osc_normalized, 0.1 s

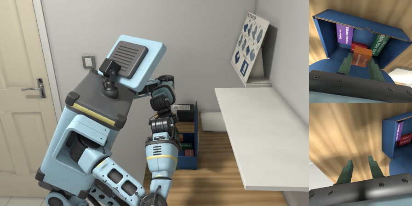R 403 -122 135, 25 18 -95, 1 98 19, 40. L 408 132 118, 42 -1 -91, 0 100 -1, 39. Base. Camera 414 -1124 865, -8 91 -41, 100 7 -4

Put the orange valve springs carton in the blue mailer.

[0.000, 0.000, 0.000, 0.000, 0.000, 0.000, 0.27, 0.001, -0.002, -0.112, 0.000, 0.000, 0.000, 0.31, 0.000, 0.000, 0.000]
